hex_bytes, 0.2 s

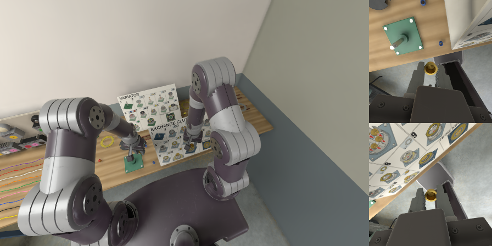R 45 692 334, 0 100 0, 98 0 -18, 24. L -248 698 288, 0 100 -1, 100 0 -9, 24. Base. Camera 1754, 0 82 57, 100 0 0

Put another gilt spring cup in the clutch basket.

7FE8087FF800800800DF07FE8087FD800800800DFB7964C87FF
